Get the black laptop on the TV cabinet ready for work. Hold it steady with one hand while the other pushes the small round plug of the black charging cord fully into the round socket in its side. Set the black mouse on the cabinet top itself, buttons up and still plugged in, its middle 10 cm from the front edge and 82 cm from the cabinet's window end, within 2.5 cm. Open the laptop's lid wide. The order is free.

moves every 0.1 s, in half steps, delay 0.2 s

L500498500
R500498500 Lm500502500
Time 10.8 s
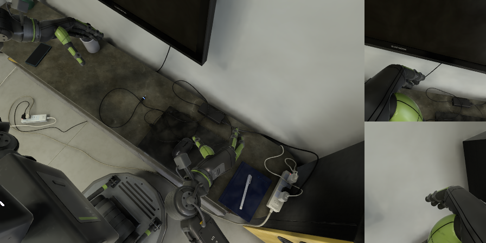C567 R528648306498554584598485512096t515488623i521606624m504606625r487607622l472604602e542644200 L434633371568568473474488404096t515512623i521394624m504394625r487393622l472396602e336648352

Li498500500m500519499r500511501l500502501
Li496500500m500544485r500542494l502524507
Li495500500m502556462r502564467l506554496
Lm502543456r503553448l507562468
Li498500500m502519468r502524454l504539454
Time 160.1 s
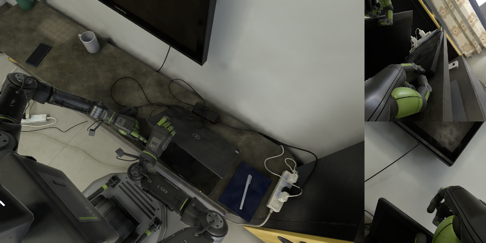C567 R488708336536567565532426559024t519521606i517574608m506544574r490540566l479539559e524683244 L449756343542589483417546532000t533422595i528385619m505460564r490462558l478463555e359671357

Li501531507
Rt499502496 Li501532507
Li500532507
R505484504 Li500533507
R501488502 Li500534507
R500492500
R496496497
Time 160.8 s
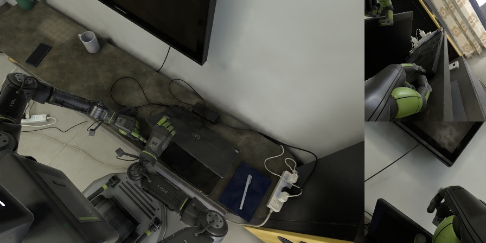C567 R488707336536567565531425559025t519519606i517574608m506544574r490540566l479539559e524683244 L449756343543589482417546532000t533422595i529388620m505460564r490462558l478463555e359671357

R494498494
R495498496t500500498 Li499533506
hold
Li498534506
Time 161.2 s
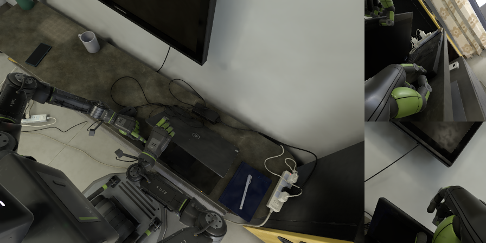C567 R488708335536566566531425558022t519522604i517574608m506544574r490540566l479539559e523684243 L449756342543589482418547532000t533422595i531388621m505460564r490462558l478463555e359671357

Rt500498499
Li497534505
Rt500497500
hold
Li497533505
Rt501498499
Li497533505
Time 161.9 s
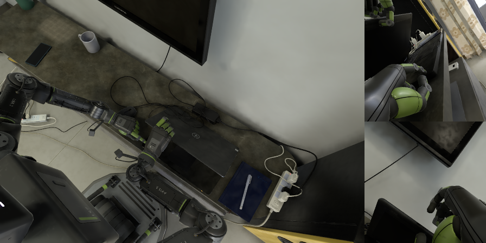C567 R487708335536566566532425558025t519520605i517574608m506544574r490540566l479539559e523684243 L449756342543588482418547532000t533422595i530390621m505460564r490462558l478463555e359671357

Rt499499500
Rt498499501 Li497532505
hold
R502500499t498500501 Li497532505
Rt498500500
Li497532505
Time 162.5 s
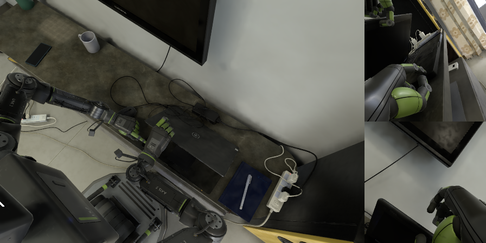C567 R487708335536566566532425558025t518519606i517574608m506544574r490540566l479539559e523684243 L449756342543588482418547533000t533422595i530390621m505460564r490462558l478463555e359671357

hold
hold
hold
hold
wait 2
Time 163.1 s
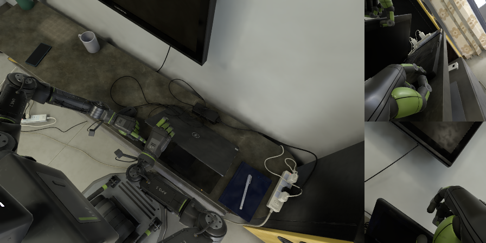C567 R488708335536566566532425558025t516519606i517574608m506544574r490540566l479539559e523684243 L449756342543588482418547533000t533422595i529390621m505460564r490462558l478463555e359671357

Li497531506
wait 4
Li498533506
hold
Li499534505
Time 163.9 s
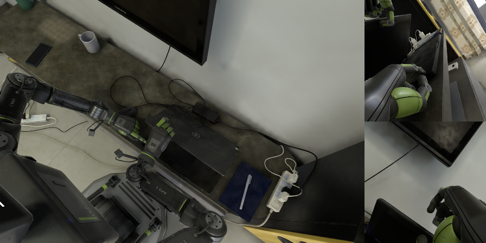C567 R488708335536566566532425558025t516519606i517574608m506544574r490540566l479539559e523684243 L449756342543588482418547533000t533422595i528388621m505460564r490462558l478463555e359671357

hold
hold
hold
hold
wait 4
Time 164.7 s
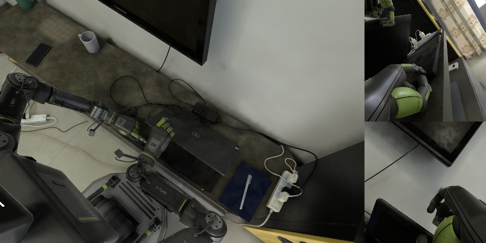C567 R488708335536566566532425558025t516519606i517574608m506544574r490540566l479539559e523684243 L449756342543588482418547533000t533422595i529390621m505460564r490462558l478463555e359671357

Li499532505
hold
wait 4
Li498531505
hold
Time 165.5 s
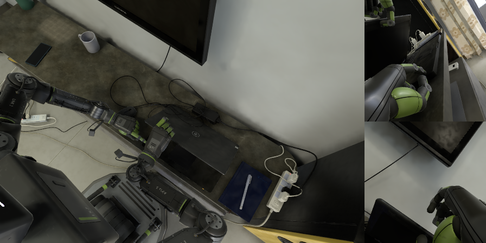C567 R488708335536566566532425558025t516519606i517574608m506544574r490540566l479539559e523684243 L449756342543588482418547533000t533422595i529390621m505460564r490462558l478463555e359671357

hold
hold
hold
Li498531506
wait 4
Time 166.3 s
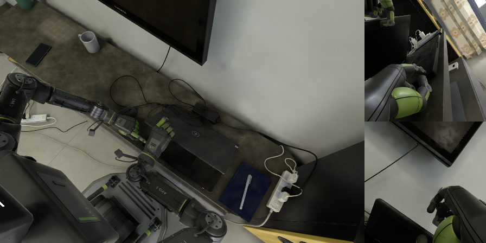C567 R488708335536566566532425558025t516519606i517574608m506544574r490540566l479539559e523684243 L449756342543588482418547533000t533422595i529389621m505460564r490462558l478463555e359671357

hold
hold
Li498533506
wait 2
Li498534505
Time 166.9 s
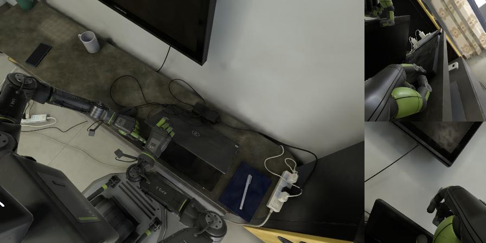C567 R488708335536566566532425558025t516519606i517574608m506544574r490540566l479539559e523684243 L449756342543589482418547533000t533422595i529388621m505460564r490462558l478463555e359671357

hold
Li497534505
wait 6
Li499532505
hold
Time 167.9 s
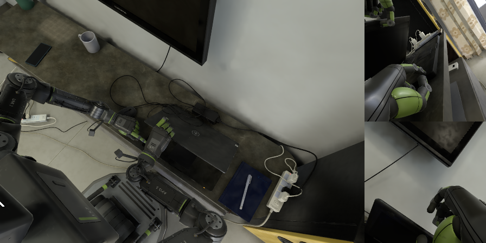C567 R488708335536566566532425558025t516519606i517574608m506544574r490540566l479539559e523684243 L449756342543588482418547533000t533422595i528390621m505460564r490462558l478463555e359671357

hold
hold
hold
Li498531505
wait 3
Li499531506
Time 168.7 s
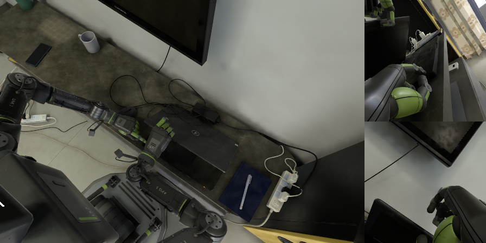C567 R488708335536566566532425558025t516519606i517574608m506544574r490540566l479539559e523684243 L449756342543588482418547533000t533422595i529390621m505460564r490462558l478463555e359671357

hold
L487522500
L489512501
L496498500508500511500
L504484498509500513500i498530505
L514478493508500516500i498528503
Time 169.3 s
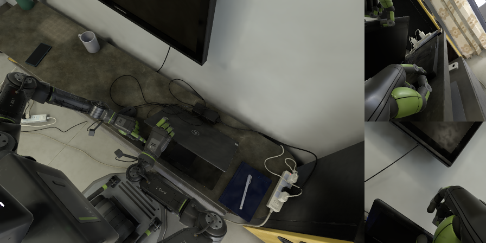C567 R488708335536566566532425558025t516519606i517574608m506544574r490540566l479539559e523684243 L449755342542589483417545533000t533422595i529392622m505460564r490462558l478463555e359669358

L530480484508500516500i497523502
L542486476508500516500i498516500
Rt501500500 L547496473507500514500i499506500
L545508474507500512500i500501500
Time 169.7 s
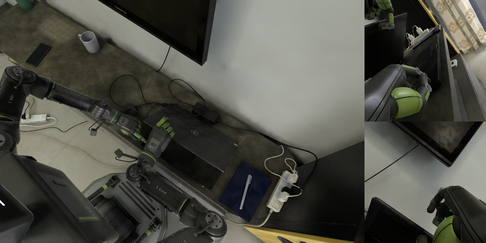C567 R487708335536566566532425558025t516519606i517574608m506544574r490540566l479539559e523684243 L454750340534593487413537534000t533423596i528416626m505460564r490462558l478463555e364664362

L530518480505500509500i500497500
Rt501501500 L513528486i500495500
R500500500 L501538493503500505500i500493500
R501500502 L497544495i500492500
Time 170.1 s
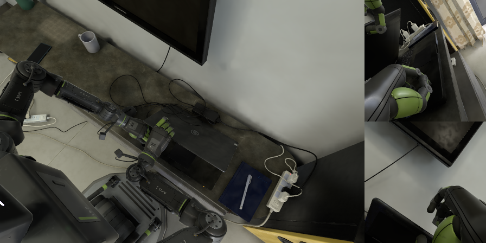C567 R488708335536566566532425558026t517519606i517574608m506544574r490540566l479539559e523684243 L462749336529595489412532535000t533423595i528416626m505460564r490462558l478463555e371664363

R501498506 L495546496i499494500
R503496510 L494546494i498496500
R506490511 L496542493i498498500
R507484514t501501500 L497538490i499498500
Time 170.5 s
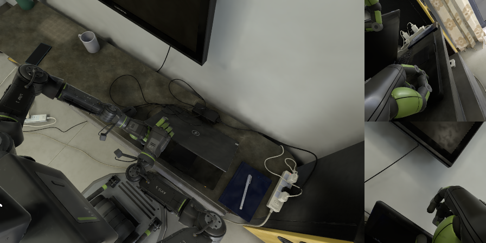C567 R487708335536566565532425558025t516519606i517574608m506544574r490540566l479539559e523684244 L461752336532594487413534535000t533423595i529399623m505460564r490462558l478463555e370668362

R512478519503502501500 L499532489i500499500
R515472524e503484519 L498530488
R516464530503502501500t504504498 Li502502502
R516456535504504500500t505506497 L494520485
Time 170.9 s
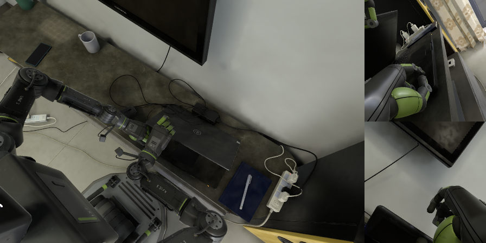C567 R489706337537567565532426559028t514516608i517574608m506544574r490540566l479539559e524682244 L461754336532594488413534534000t533423595i524386619m505460564r490462558l478463555e370669361

R518454538t506507497 Li506508504
R521456539t506508496 Li507510505
R523456544504504500500t507509496 L496516484i509512506
R527456547t506509495e502474529 Li510514506
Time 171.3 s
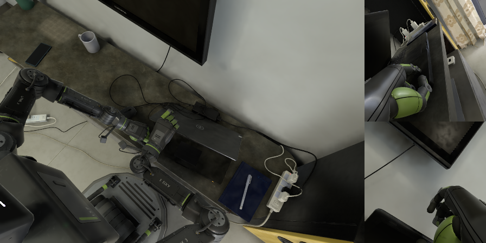C567 R493701342538566564533425558029t514515608i517574608m506544574r490540566l479539559e525679247 L461755336531594489412533533000t533422595i521380617m505460564r490462558l478463555e369670361

R528458549504504500500t506509495e502472529 L493516483i511516507
R530462548504504500500t505508495e500476525 L492516481i511517507
R531466547504504500500 Li512518507
R531468547504504500500 Li512521508
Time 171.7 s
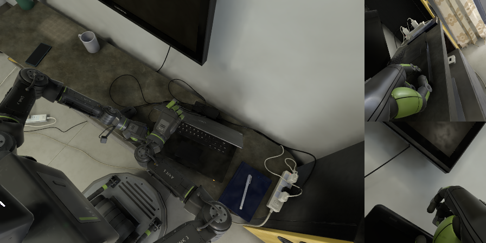C567 R498695350539566564534425557025t518519606i517574608m506544574r490540566l479539559e526675252 L461755336530595489411532533000t533422595i521380617m505460564r490462558l478463555e369670361

R532472544 Li513522508
R529476537504504498500 L490518481i513523508
R519482524t500503498 Li513525508
Rt499502499 Li513526508
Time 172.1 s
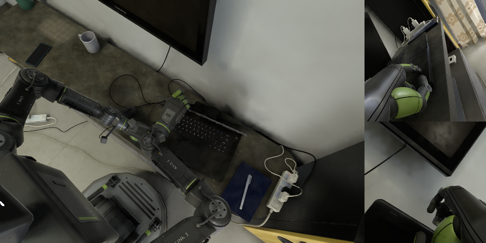C567 R503691358540565564535424556023t522522604i517574608m506544574r490540566l479539559e525672255 L461755336531595490411532532000t533422595i523380617m505460564r490462558l478463555e369670360

Li512528508
R510490506t498501500 Li512529508
Li511531508
R509492504t498501500 L488520481i512529508
R505496497t497501500 L490520485i511531508
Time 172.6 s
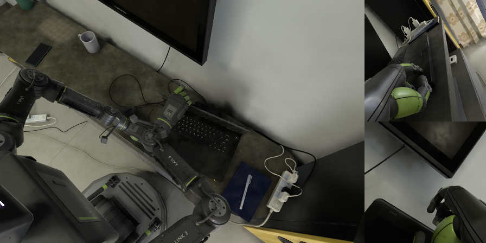C567 R504690359541565564535424555024t522521605i517574608m506544574r490540566l479539559e525672255 L461755336531595489411533531000t533422595i525383618m505460564r490462558l478463555e369670360

R501498488e504498498 L491518487i511532507
R495502482t496501500 L490516489i509533507
R491502482 L490516489i506533507
Rt498499501 Li504534506
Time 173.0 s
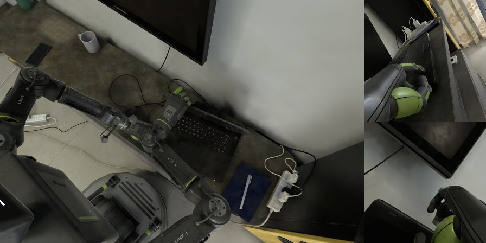C567 R504690358541565564535424554023t519521605i517574608m506544574r490540566l479539559e525672255 L462754336531594489411533532000t533422595i532386620m505460564r490462558l478463555e371669361

R497498495t499498501 Li500532505
Li498530505
Li496528505
Li495527505
